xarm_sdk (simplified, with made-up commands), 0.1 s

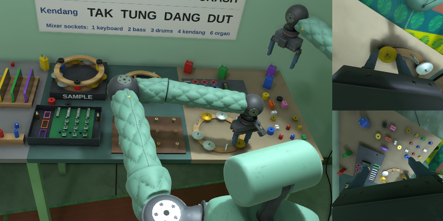R 922 -173 281, 0 0 -100, -68 -73 0, 110. L 646 -43 22, 0 0 -100, -43 90 0, 48. Base. Camera -487 271 1166, 74 1 -67, 10 -99 10
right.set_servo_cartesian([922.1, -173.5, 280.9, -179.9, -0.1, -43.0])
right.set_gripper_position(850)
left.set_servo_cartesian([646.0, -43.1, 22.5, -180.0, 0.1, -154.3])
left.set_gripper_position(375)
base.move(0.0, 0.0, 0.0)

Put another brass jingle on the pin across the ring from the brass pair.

right.set_servo_cartesian([922.2, -173.6, 280.9, -179.9, -0.1, -43.0])
left.set_servo_cartesian([645.8, -43.6, 17.3, -179.9, 0.2, -154.3])
left.set_gripper_position(329)
